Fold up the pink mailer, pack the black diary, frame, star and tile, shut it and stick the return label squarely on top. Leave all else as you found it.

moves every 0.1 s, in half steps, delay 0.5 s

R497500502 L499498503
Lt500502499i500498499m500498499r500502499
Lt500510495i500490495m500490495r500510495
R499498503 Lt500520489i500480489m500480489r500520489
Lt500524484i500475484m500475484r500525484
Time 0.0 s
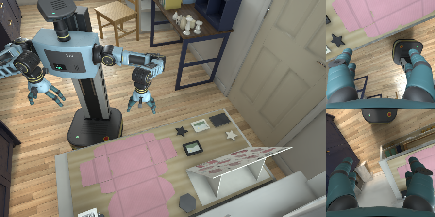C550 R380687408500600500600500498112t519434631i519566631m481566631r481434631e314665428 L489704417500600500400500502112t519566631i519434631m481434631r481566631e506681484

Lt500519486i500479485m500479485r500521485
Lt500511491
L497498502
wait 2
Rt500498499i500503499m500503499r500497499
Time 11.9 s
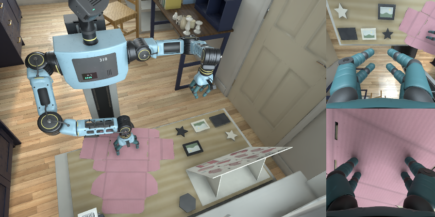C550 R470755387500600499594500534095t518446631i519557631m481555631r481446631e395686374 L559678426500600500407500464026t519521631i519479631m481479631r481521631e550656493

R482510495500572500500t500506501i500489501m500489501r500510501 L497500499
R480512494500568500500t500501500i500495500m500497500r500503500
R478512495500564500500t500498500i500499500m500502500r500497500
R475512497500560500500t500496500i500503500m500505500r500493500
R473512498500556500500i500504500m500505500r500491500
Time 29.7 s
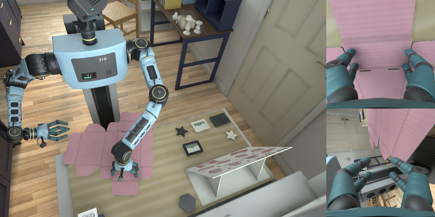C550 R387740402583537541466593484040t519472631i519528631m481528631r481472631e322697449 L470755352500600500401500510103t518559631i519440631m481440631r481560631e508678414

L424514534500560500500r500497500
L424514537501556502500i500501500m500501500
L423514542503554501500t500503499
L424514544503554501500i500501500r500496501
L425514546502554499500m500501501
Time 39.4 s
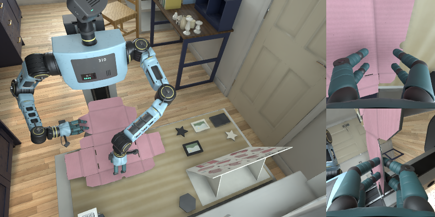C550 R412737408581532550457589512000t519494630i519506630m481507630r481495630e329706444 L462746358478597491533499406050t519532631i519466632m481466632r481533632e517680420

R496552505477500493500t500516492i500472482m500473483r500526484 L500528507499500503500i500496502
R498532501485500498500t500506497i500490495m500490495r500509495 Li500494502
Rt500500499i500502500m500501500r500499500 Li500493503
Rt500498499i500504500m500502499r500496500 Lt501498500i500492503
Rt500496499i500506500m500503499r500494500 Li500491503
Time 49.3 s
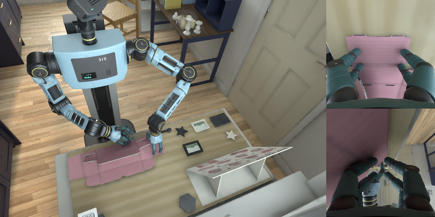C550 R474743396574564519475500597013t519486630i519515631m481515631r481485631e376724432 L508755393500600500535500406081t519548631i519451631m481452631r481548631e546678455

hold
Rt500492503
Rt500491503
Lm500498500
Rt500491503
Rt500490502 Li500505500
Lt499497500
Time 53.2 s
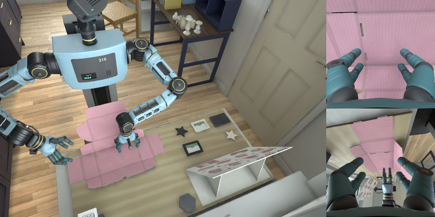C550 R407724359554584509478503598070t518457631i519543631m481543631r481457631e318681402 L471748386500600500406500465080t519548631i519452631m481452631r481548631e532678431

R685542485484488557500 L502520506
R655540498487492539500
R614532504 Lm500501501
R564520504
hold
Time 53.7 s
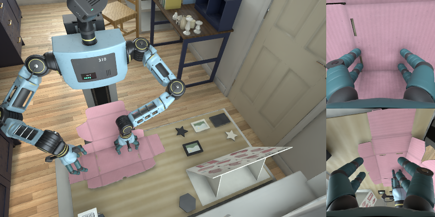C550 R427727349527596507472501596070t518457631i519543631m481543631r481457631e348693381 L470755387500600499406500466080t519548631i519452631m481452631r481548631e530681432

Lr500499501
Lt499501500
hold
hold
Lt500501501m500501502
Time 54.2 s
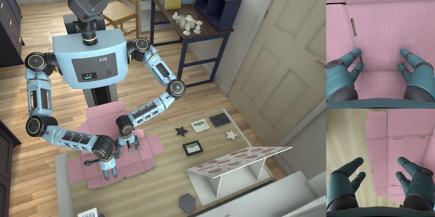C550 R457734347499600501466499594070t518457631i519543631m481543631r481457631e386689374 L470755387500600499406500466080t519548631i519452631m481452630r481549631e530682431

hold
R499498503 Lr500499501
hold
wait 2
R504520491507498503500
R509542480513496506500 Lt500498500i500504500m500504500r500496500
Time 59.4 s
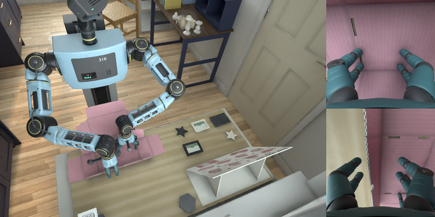C550 R455744354499600501461499592075t518453631i519544631m481544631r481451631e383695377 L470755387500600499406500467076t518547631i519455631m481453631r481546631e530681431

Rt500505500i500495500m500495500r500505500
Rt500505500i500495500m500495500r500505500
Rt500505500i500495500m500495500r500505500
Rt500505500i500495500m500495500r500505500
Rt500505500i500495500m500495500r500505500
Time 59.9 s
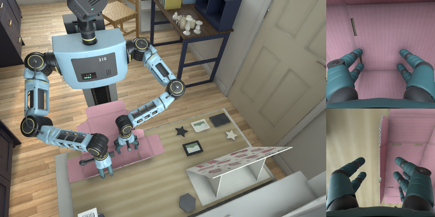C550 R451733347500600500461500592059t518461631i519536631m481536631r481459631e380690373 L470755387500600499406500467076t518547631i519455631m481453631r481546630e530681431

R502502499t500505500i500495500m500495500r500505500
Rt500505500i500495500m500495500r500505500
Rt500505500i500495500m500495500r500505500
Rt500506500i500495500m500495500r500505500
Rt500506500i500495500m500495500r500505500
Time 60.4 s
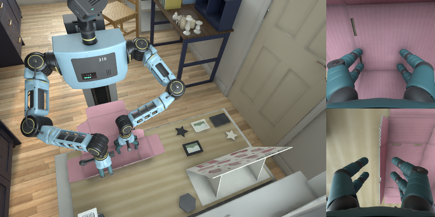C550 R451733347500600500461500592047t518467631i519530631m481530631r481465631e380690373 L470755387500600499406500467076t518547631i519455631m481453631r481546630e530681431

Rt500506500i500495500m500495500r500505500
Rt500506500i500495500m500495500r500505500
Rt500506500i500495500m500495500r500506500
Rt500506500i500495500m500495500r500506500
R500500500500498500500t500506500i500495500m500495500r500505500
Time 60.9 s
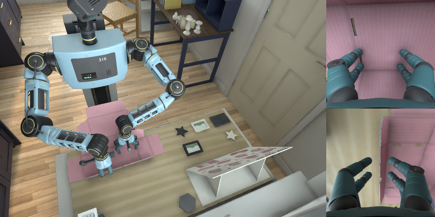C550 R451733347500600500461500592031t518476631i519523631m481523631r481472631e380690373 L470755387500600499406500467076t518547631i519455631m481453631r481546630e530681431

R494500494498484497500t500506500i500495500m500495500r500506500e491506501 L502506503
R487502487498464494500t500506500i500495500m500495500r500505500 L504488502500496500500t500497500i500503500m500505500r500496501
R474504478496442490500t500506500i500495500m500495500r500505500 L504482495500470500500t500488500i500516499m500517500r500483500
R467504474494424487500t500506500i500495500m500495500r500506500 L505482485498434501500t500478498i500531495m500532496r500468496
R460504471493412485500t500505500i500495500m500495500r500505500 L503490479500408500500t500469494i500544487m500544487r500455487e493504497
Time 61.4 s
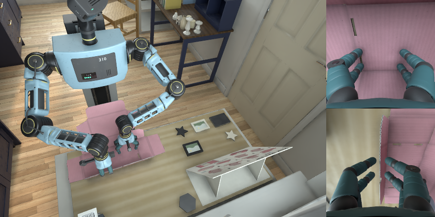C550 R451733347500600500461500592015t518485631i519516631m481516631r481480631e380690373 L470755387500600499406500467076t518547631i519455631m481453631r481546630e530681431

R458504467493406485500i500495500m500495500r500506500 L504496476500398500500t500496500i500502500m500502500r500498500
R459506465493406485500i500495500m500496500r500506500 L507498474500394500500t500498502i500496503m500497503r500503503
R459508465493406485500m500497500r500506500 L507498474498394501500t500503503m500488506
R462512467495406484500t500503498i500496498m500498499r500502499 L507498474498394501500
R463518469495406484500t500504498i500494497m500495498r500504498 L507498474498394501500
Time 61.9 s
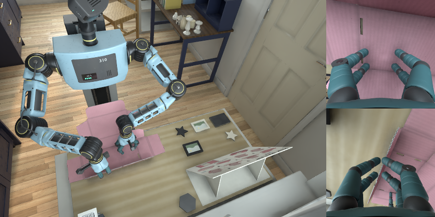C550 R447734343506600499431505572000t518494631i519509631m481509631r481487631e375690373 L471753386500600499416500446042t518532630i519474630m481473630r481527630e530682432

R471528473493410485500 L506498475500394500500
R481538477493416485500t500505498i500492497m500494498r500505498 L507498474500396500500
R489542483495440489500r500505498 L505508482500422500500
R496544490 L504520491
R498554497498488494500t500504498i500493497 L502528499
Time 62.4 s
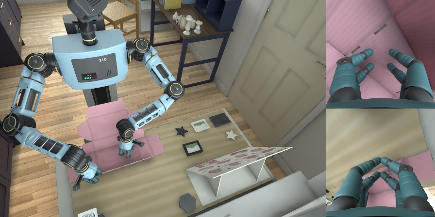C550 R439736335517599503402517510000t518494632i519507632m481506631r481492632e364687372 L472752380500600500480500402031t518524631i519477631m481477631r481523631e528684431

R497566502500498493500i500494497 L499526503
R485544524506500480500m500496498 L499520503
R469508553512500464500t500503498 L499520503
R463486576518500453500e394526553 Lt500499500
R469488589519500452500
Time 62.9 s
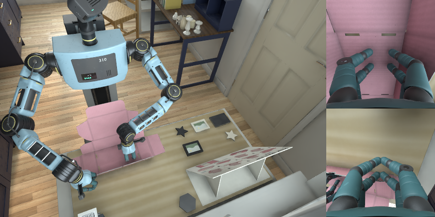C550 R436744331522597510410524464000t518495631i519507632m481505631r481492631e362687372 L474754376500600500537500407031t518524631i519477631m481477631r481523631e526688431

R489498606516500462500r500504498
R510506619511500476500i500495498 Li500500501
R537512600504500495500 Lt501499500
R558518561500500507500t500503499
R563520521498500511500 Lm500501501
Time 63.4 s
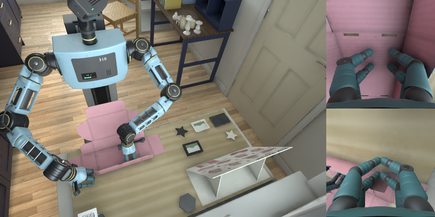C550 R431749340542589516418545466000t518494631i519507631m481505631r481492631e352692378 L474755376500600499537499407031t518524631i519477631m481477631r481523631e525688431

R556518498t500502499m500496498 L501520502500500500500t500499501i500500501
R537510491i500496498
R516506495
R472502508504500491500 L499520503
R425502524507500481500t500502499 Li500501501
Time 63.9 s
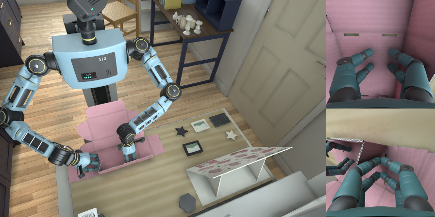C550 R437751359551584520422555469000t518495631i519507631m481505631r481492631e342695386 L474755376500600499537500407030t519523631i519477631m481477631r481523631e525688431

R383494525511500469500i500496498 L497508507
R364486518514500463500 L496492512
R373480517514498463500 L486488535
R404480521511498472500m500497498r500503498 L482488550
R445486518 L486492542t500500499i500500499
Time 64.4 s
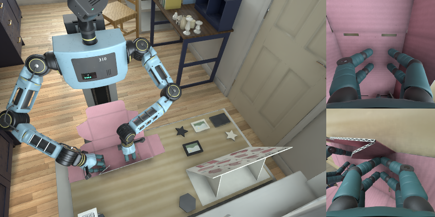C550 R440753359551583521423555469000t518494631i519507631m481505631r481492631e348698385 L474755375500600500537500407030t519522631i519476631m481476631r481523631e525688431

R479492511503500493500t500502499 Lm500499499
L500500507
Li500499500
hold
hold
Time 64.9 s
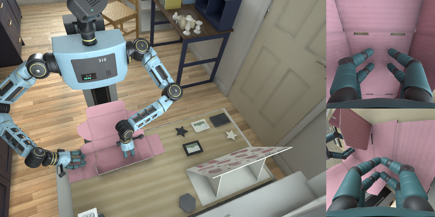C550 R415750364569567527438574474000t518494631i519507631m481505631r481492631e325689397 L471753381500600499537499407029t519522632i519477632m481478632r481523631e527688433

hold
Ri500497498
hold
hold
hold
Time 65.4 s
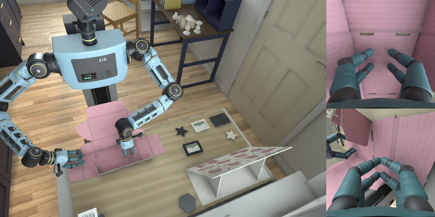C550 R414750364570566528439575475000t518494631i519507631m481505630r481492630e323687398 L471753382500600500537500407029t519523631i519477631m481477631r481523631e527688433

R494496506501500497500 L509498480
R488494510 L513498468
R488496510501500497500 L503500493
R488496508501500497500 L488502534
R472494515504500491500 L483510548
R449490532505500485500 L489518538
R429494564506500484500 L494522520
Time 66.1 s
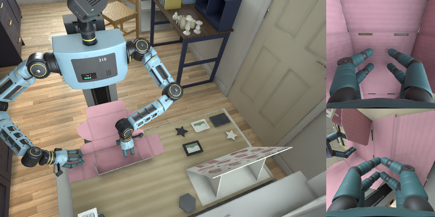C550 R413749365570565528439576476000t518494631i519507630m481505630r481492630e323687398 L472753380500600500537500407030t519523631i519477631m481477631r481523631e527688433

R427500594506500487500 L498520508
R454510607 L499520506
R493518604
R533522581 Lm500499501r500498500
R557516549 Li500497501
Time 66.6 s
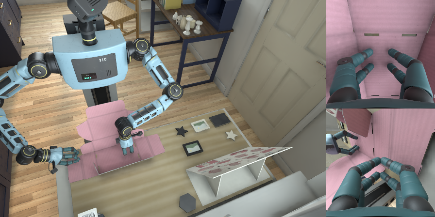C550 R408748367573561529443579477000t518494631i519507630m481505630r481492630e319682401 L470754385500600499537499407030t519523631i519477631m481477631r481523631e528689434

R561496495501500497500 Lr500497500
R554476447 Li500496502
R546474423 Lm500499502
R548484422499500506500 Lt499500501m500498502r500496500
R562496437494500520500 Li500495502
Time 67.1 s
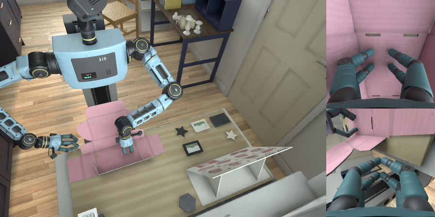C550 R402751389577556530448583479000t518494631i519507630m481505630r481492630e312670405 L470755385500600499537499407028t519523631i519479630m481478630r481525631e528690435

R577502446486500537500
R585504448481500548500 L499520503r500496500
R584504446477502550500 Li500494502
R577508472480502543500 Lr500497500
R566514508484502534500t500501499 Li500494502
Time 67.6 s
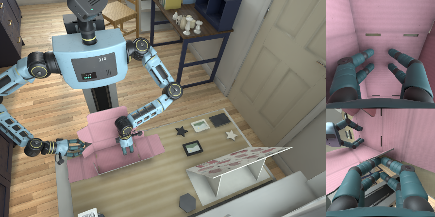C550 R414748378576557531447582479000t518494630i519507630m481505630r481492630e317682404 L470755385500600499537499407028t519523631i519479631m481478631r481525631e528690435

R550516534 Li500494502m500498502
R531516542 Li500493502
R515510531
R504506514
R483498477503500493500 Lt500501500m500497501
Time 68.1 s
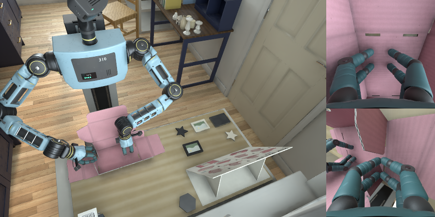C550 R431750369554581523425559469000t518494630i519507630m481505630r481493630e332693392 L470755385500600499537499407028t518522631i519478631m481477631r481523631e527690435

R458494446506500484500
R423484431512500474500 Lt500502500i500492501r500499499
R399472431514506470500 Li500492502
R419444452515536490500t500497501i500502500m500502500r500498500 Lr500500499
R460418474517568520500t500487501i500512501m500512501r500489501 Li500491502r500501500
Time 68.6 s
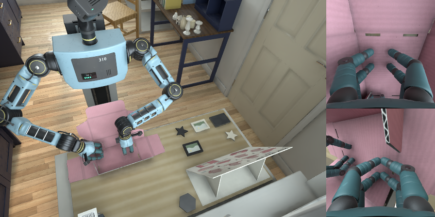C550 R436752374549585520422553468000t518494630i519507630m481505630r481492630e338696390 L470755385500600499537500407028t518522631i519478631m481478631r481522631e527690435

R506406494521590541500t500481501i500518501m500519501r500484501
R535408504522600550500 Lm500496502r500502501
R564424507523604552500 Li500490502
R584444508524604553500t500498500i500504500m500504500 Lt500502501
R598476513523604554500i500501500r500499500 Li500489502
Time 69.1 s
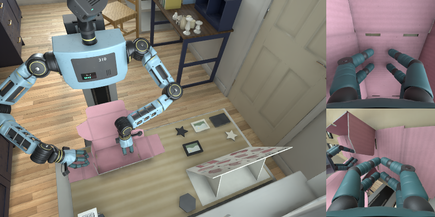C550 R421746362562576520426565482000t518492630i519508630m481506630r481491630e327688393 L470755385500600500537500407028t519523631i519479631m481478631r481521630e527690435

R601506514523602554500t500501500 Lm500495502r500502501
R593538516519598552500t500501500i500499500
R578562514518586548500e659524477 Lr500503501
R554584513511558533500e603512491 Li500489502
R530594510t500501500i500499500m500499500r500501500 Lr500504501
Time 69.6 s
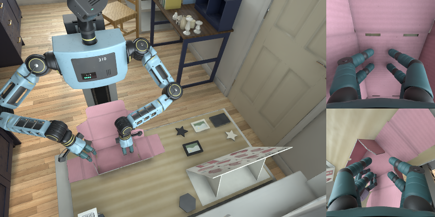C550 R428731362539592499418535545034t518475631i519525631m481524631r481476631e335687385 L470755385500600500537500407028t519523631i519479631m481478631r481522631e527690434

R512592504 Lt500502501
R502584503 Lt500502502i500489503
R499568503500500500500 Lm500495503r500505502
R499550503 Lr500504501
R498530501 Lt500503501m500495502
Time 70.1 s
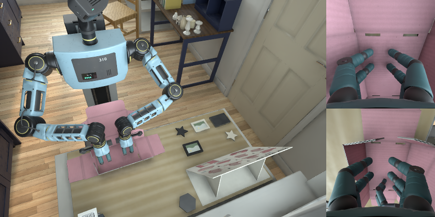C550 R446741365501600500461501592032t518476631i519524631m481524631r481476631e370695377 L470755385500600500537500407029t519523631i519478631m481478631r481521631e527690434

Lm500494502
R500520500 Lr500499500
hold
Lm500493501r500498499
hold
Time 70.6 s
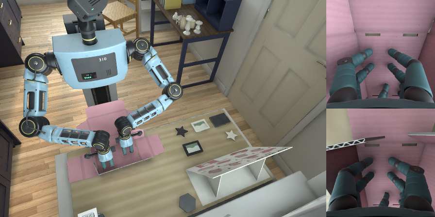C550 R447755365500600500463500593030t518477631i519523631m481523631r481477631e372699379 L470754385500600499537499407030t519523632i519476632m481478632r481524632e527690434

Rm500501500 L502510499t500506500i500487501m500489501r500501499
L504488495m500488501
L510456486t500495499i500503500m500504500r500495500
Ri500499501m500500501 L522416474t500494499i500506499m500506499r500496500
Ri500498501 L541398464i500507499m500507499
L564404455t500495500i500508499m500507499r500495500
Rr500499501 L587420450m500506499
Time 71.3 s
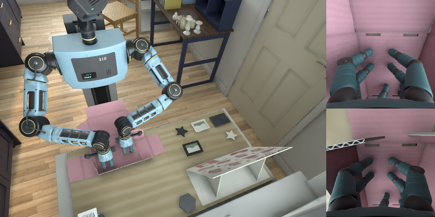C550 R447755365500600500463500593030t518477631i519524631m481523631r481477631e372699379 L470754385500600500537500407034t519525632i519475632m481476631r481524631e527690434

Ri500498501 L602436447t500496500i500506499r500496500
Rt501499501m500499501 L595456452500512500500t500495500i500506500m500505500r500496500
Ri500497501 L569480463496534500500t500495500i500505500m500504500r500496500
Rr500499501 L546500471490562504500t500495500i500505500m500504500r500496500
Ri500497500 L538512474484586505500t500495500i500505500m500504500r500496500
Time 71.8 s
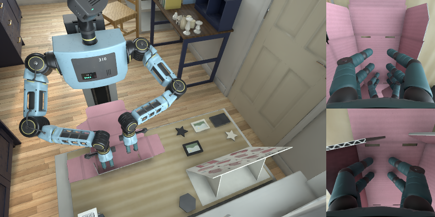C550 R447755365500600500463500593030t518477631i519524631m481523631r481478631e372699379 L478738379500600499537499407026t519519631i519477631m481479631r481519631e531683433

Rr500499500 L540516470483602506500t500495500i500505500m500504500r500496500
Rt500499500 L542516469481610507500t500495500i500505500m500504500r500496500
L541520467481612507500t500495500i500505500m500504500r500496500
Ri500497500 L540524470481612507500t500495500i500505500m500504500r500496500
L535532473481612507500t500497500i500505500m500504500r500496500
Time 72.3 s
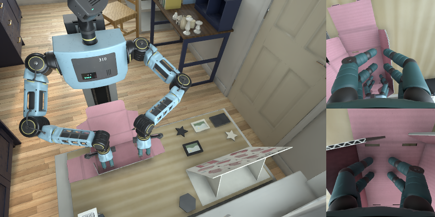C550 R447755365500600500463500593030t519477631i519524631m481523631r481477631e372699379 L493731371499600498521498402012t519513631i519485631m481486631r481514631e536677436

L527540478481612507500i500505500m500504500r500498500
Rr500499501 L518546484483592506500t500495498i500507497m500505498r500494498
L510546489489558505500t500495498r500495498
L507554493493524504500m500504498
L503568498496506505500
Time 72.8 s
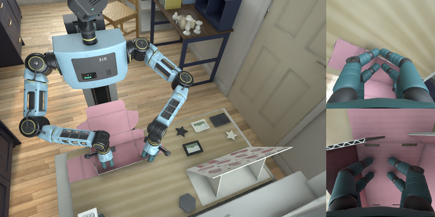C550 R447755365500600500463500593030t519477631i519523631m481523631r481477631e372699379 L502735364487599490445485418000t519506631i519491631m481491631r481509631e539676439

L498556515492500514500
Ri500497500 L489522550486500530500t500497498
L479492575483500544500
L468488584482500550500
L447494584485500543500i500505498
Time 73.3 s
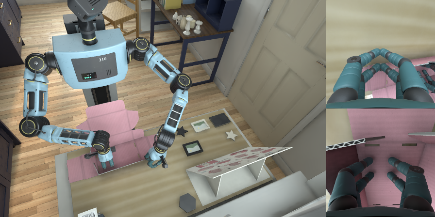C550 R447755365500600500463500593030t519477631i519523631m481523631r481477631e372699379 L506744361477597491410475464000t519505631i519492631m481494630r481507631e537679439

Ri500496500 L419504582489500528500
L406510557496500512500
Rr500498500 L411516516502500496500t500497499
L432518479506500491500
Rm500501500 L454518461t500498499
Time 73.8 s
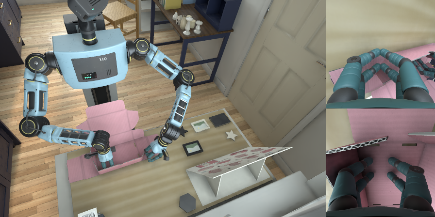C550 R447755365500600500463500593030t519477631i519523631m481523631r481477631e372699379 L501749372454587481420450468000t519505631i519493631m481494631r481506631e542683453

L475514464502500496500i500504498
L489508479
Rt499500500r500499501 L508504512498500504500m500503499
L531502556494500516500r500497499
R498512504 L560498590489500528500t500498499i500504498
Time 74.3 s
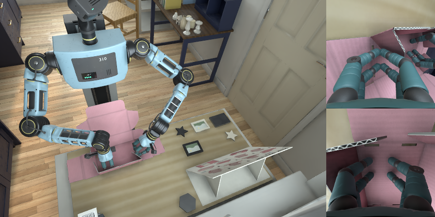C550 R447755365500600500463500593030t519477631i519523631m481522631r481477631e372699379 L485751379450584479422445469000t519505631i519492631m481494631r481506631e543686458

R495496508 L584490606486500537500m500503498r500497498
R495488510m500501501 L582484588485500533500
R496488509 L552486552
Rt501500500i500502500m500499500r500501500 L521492522t500498499
R497496502i500503500m500499500 Lr500497499
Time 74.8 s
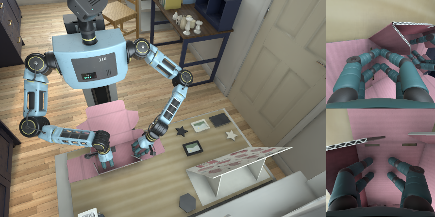C550 R447755365500600500463500593030t518477631i519523631m481523631r481477631e373699379 L485753380447582478424442469000t519505631i519492631m481493631r481506631e542687458

hold
hold
hold
hold
R497500502 L495498503
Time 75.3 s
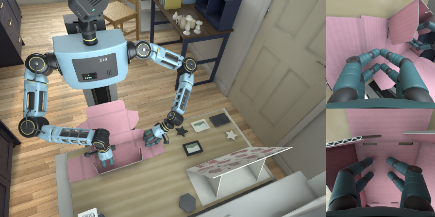C550 R447753366500600500463500593027t518477631i519520631m481524632r481476632e371699379 L497750394434570472435428474000t519505631i519492631m481493630r481506630e548681477

L494500502
L494500502501500502500
R497498502
hold
Li500503498
hold
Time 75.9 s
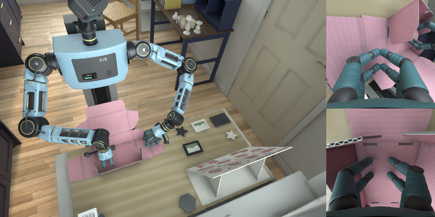C550 R447753366500600500463500593030t519477631i519523631m481523631r481476632e371698379 L497750394434570473435428474000t519505631i519492631m481493630r481507630e548681477

R496500505 L502498506498500501500
R489500531 L510494527497500507500t500499499
R482502557 L520488554494500513500
R483510558 L527486573493500519500r500496499
R486520542 L527486583491500520500t500498499m500504499
R493524519 L513492598493502519500
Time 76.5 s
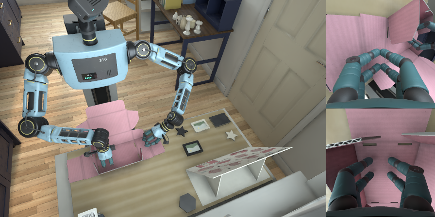C550 R447753366500600500463500593030t519477631i519523631m481523631r481476632e371698379 L496750394433569473436428474000t519505631i519492630m481493630r481507630e547681477

R496522505 L494500613494502513500
R497520502m500501500 L462512605496500509500
Ri500501500 L437520580499500506500
Rr500502499 L421522536
Ri500502501 L424516496
